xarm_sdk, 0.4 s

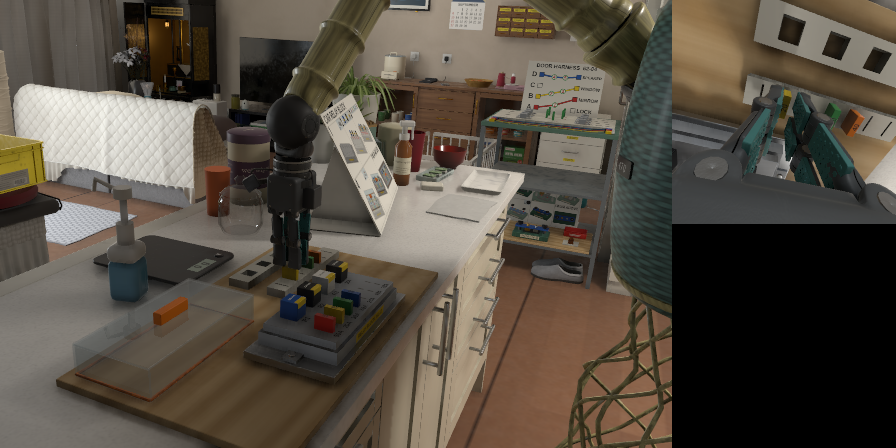R 728 4 72, 0 0 -100, -32 -95 0, 14. Base. Camera 566 990 472, 8 -94 -32, -99 -10 4
arm.set_servo_cartesian([728.3, 3.5, 72.5, 179.8, 0.2, -19.0])
arm.set_gripper_position(109)
base.move(0.0, 0.0, 0.0)

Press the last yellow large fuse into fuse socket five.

arm.set_servo_cartesian([728.7, 3.2, 51.4, 179.8, 0.2, -19.0])
base.move(-0.1, 0.0, 0.0)
